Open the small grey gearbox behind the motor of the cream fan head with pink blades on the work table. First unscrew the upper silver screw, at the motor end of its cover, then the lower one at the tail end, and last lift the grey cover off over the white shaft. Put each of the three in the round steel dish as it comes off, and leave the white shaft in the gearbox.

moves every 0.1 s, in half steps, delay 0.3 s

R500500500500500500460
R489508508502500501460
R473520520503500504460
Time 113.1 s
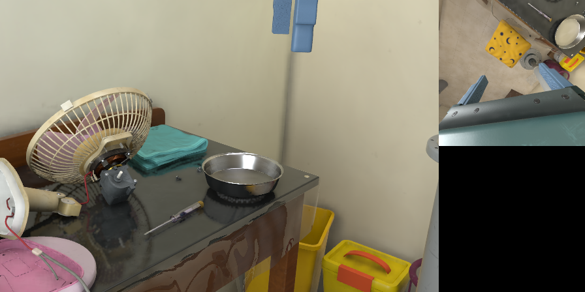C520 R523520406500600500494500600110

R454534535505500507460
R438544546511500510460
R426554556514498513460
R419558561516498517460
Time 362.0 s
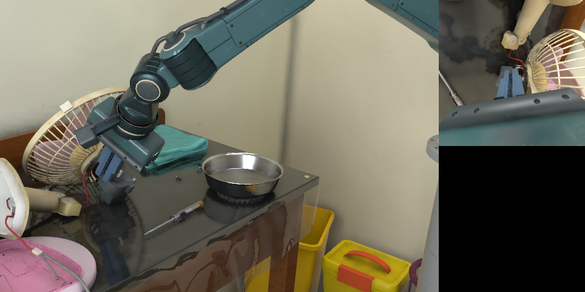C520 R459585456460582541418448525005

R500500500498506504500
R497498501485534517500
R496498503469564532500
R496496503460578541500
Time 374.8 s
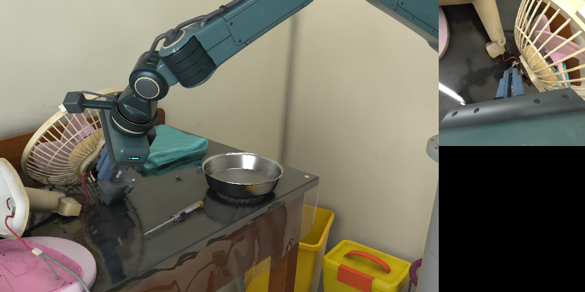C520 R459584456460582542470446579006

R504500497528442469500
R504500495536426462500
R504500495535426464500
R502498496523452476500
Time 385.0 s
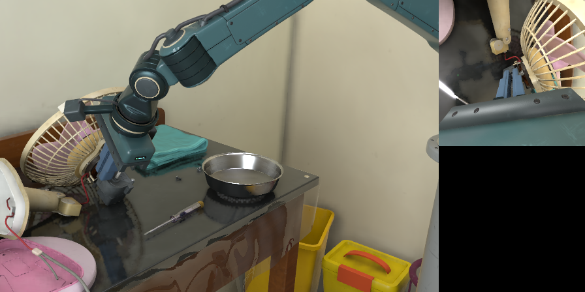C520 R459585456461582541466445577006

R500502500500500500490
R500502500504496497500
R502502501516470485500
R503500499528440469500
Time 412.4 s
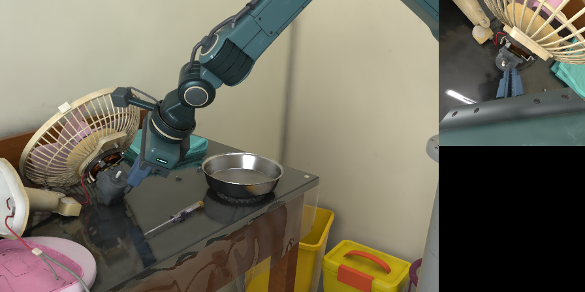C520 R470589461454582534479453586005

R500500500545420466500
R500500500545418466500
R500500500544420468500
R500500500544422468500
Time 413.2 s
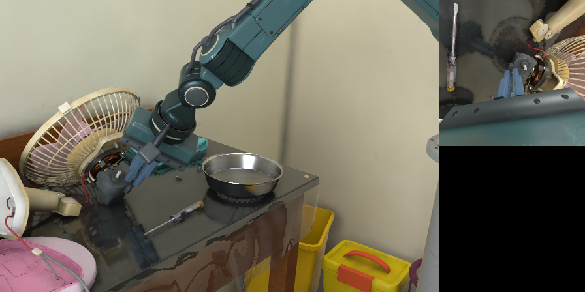C520 R470589461454582534411461476005

R500500500545418466500
R500500500545418466500
R500500500545420466500
R500500500536434471500
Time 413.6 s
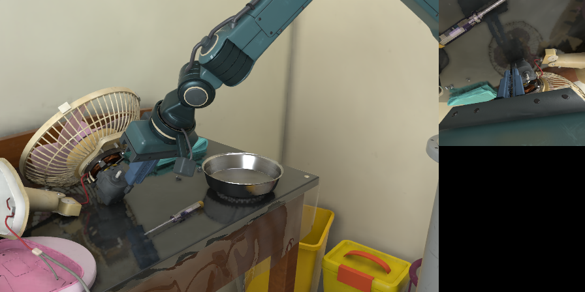C520 R470589461454582534436497423005

R500500500520464485500
R500500500506488496500
hold
hold
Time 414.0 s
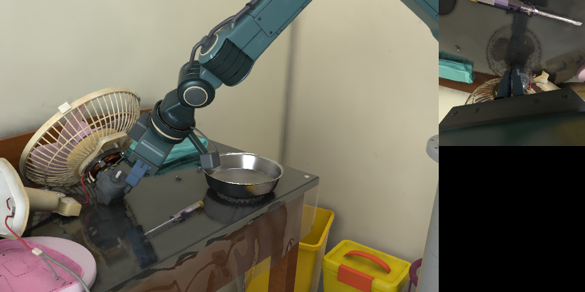C520 R470589461454582535478527406005

R500500500500500500510
R500500500500500500505
hold
hold
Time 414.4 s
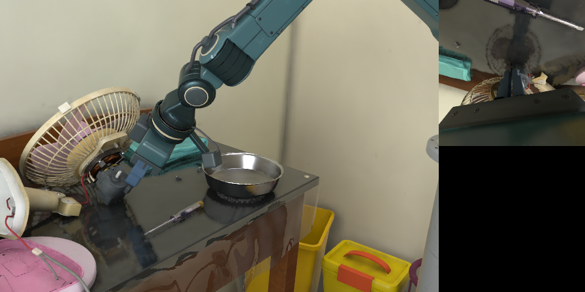C520 R470589461454582534478527406005

hold
hold
R500500500490514506500
R500500500475546519500
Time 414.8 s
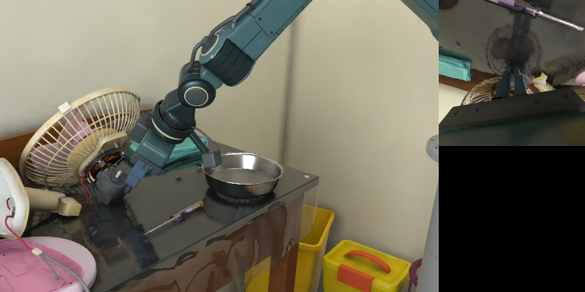C520 R470589461454582534478527406010

R500500500462570528500
R500502500455580534500
R500500500455580534500
R500500500455582534500
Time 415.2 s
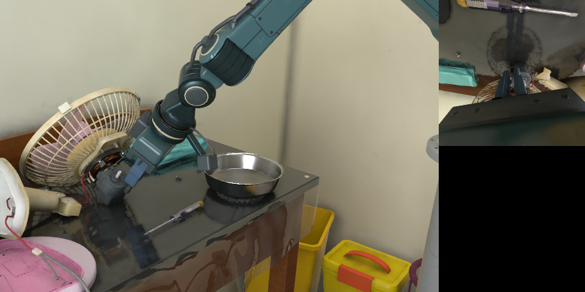C520 R470589461454582534450508414010

R498500499455582534500
R500500500455582534500
R500500500455582534500
R500500500454582535500
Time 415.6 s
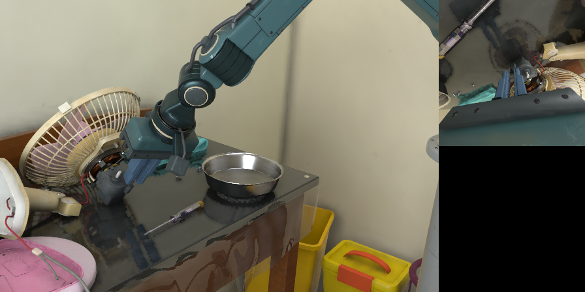C520 R470590461454582534414469459010

R500500500454582535500
R502500501455580534500
R500500500455582534500
R500500500455580534500
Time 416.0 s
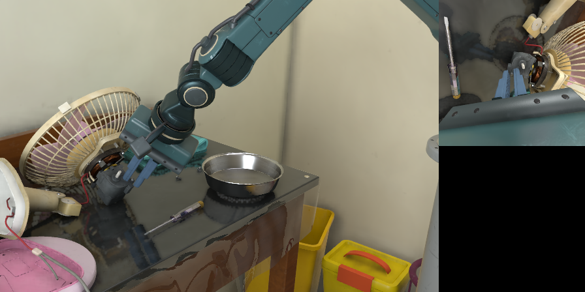C520 R470590461454582534420445524010

R500500500455582534500
R500500500455582534500
R500500500455582534500
R500500500455580534500
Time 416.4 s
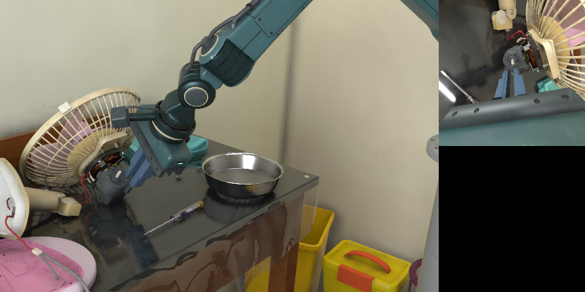C520 R470589461454582534465448578010

R500500500455580534500
R500500500454582535500
R500500500455580534500
R500500500454582535500
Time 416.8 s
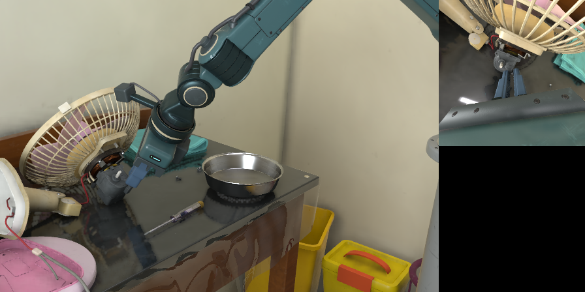C520 R470589461454582534527476593010

R500500500454582535500
R500500500455580534500
R500500500455582534500
R500500500455582534500
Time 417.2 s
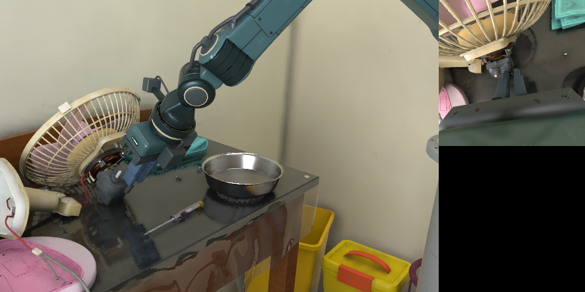C520 R470590461454582534580521557010

R500502500455582534500
R500500500455580534500
R500500500455580534500
R500500500454582535500
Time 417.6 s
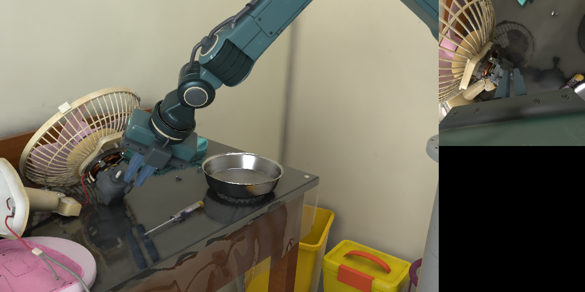C520 R470590461454582534586550494010

R500500500454582535490
R500500500455582534500
R500500500457578533500
R500500500472552522500
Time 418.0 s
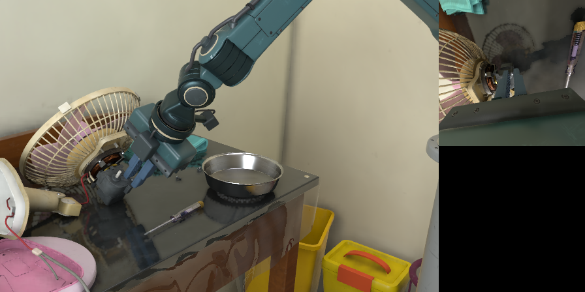C520 R470590461454582534556557440010

R500500500490516506500
R500500500514474489500
R500500500532440475500
R500500500543422467500
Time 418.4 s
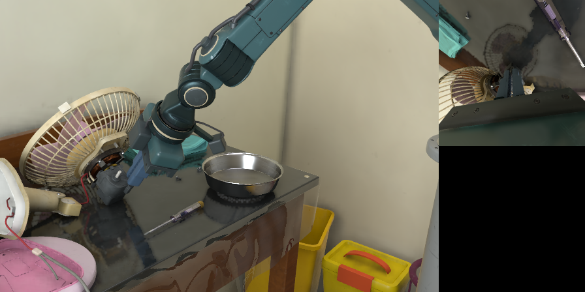C520 R470589461454582534523548415005

R500500500545418466500
R500500500545420466500
R500500500545420466500
R500500500546418465500
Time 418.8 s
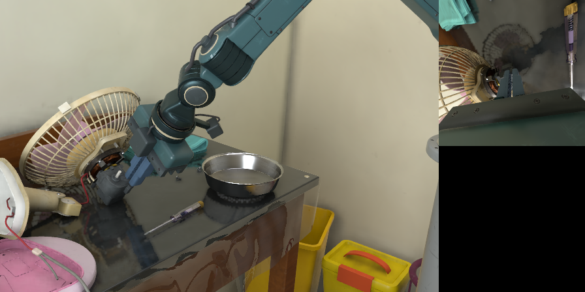C520 R470589461454582534566557451005

R500500500545418466500
R500500500545418466500
R500500500545418466500
R500500500546418465500
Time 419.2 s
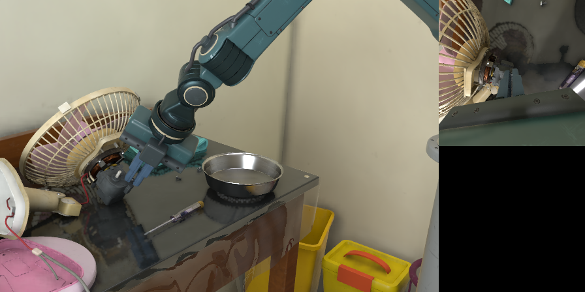C520 R470589461454582534589543515005

R500500500546418465500
R500500500545418466500
R500500500545418466500
R500500500545418466500
